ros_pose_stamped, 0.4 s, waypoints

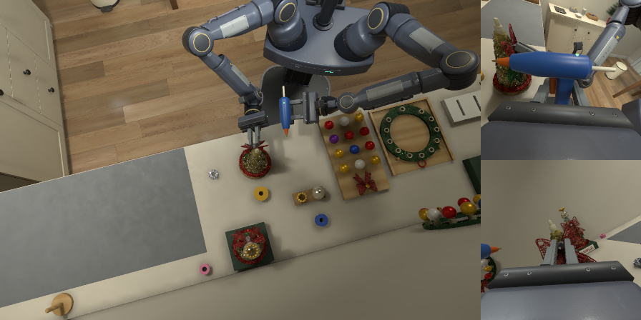R 567 -204 988, 95 17 28, 28 -88 -38, 15. L 433 -109 1014, 9 -89 -44, -96 -20 20, 41. Base. Camera 885 -197 2039, -23 -4 -97, -17 99 0
right_pose: {position: {x: 0.5673, y: -0.2043, z: 0.9880}, orientation: {x: -0.598, y: 0.068, z: -0.764, w: 0.234}}
right_gripper: {position: 0.0146}
left_pose: {position: {x: 0.4335, y: -0.1090, z: 1.0143}, orientation: {x: 0.691, y: -0.494, z: 0.350, w: 0.395}}
left_gripper: {position: 0.0413}
base: {forward: 0.0000, left: 0.0000, turn_left: 0.000}

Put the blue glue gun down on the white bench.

right_pose: {position: {x: 0.5674, y: -0.2049, z: 0.9880}, orientation: {x: -0.597, y: 0.068, z: -0.764, w: 0.234}}
right_gripper: {position: 0.0216}
left_pose: {position: {x: 0.4335, y: -0.1089, z: 1.0147}, orientation: {x: 0.691, y: -0.494, z: 0.351, w: 0.395}}
left_gripper: {position: 0.0386}
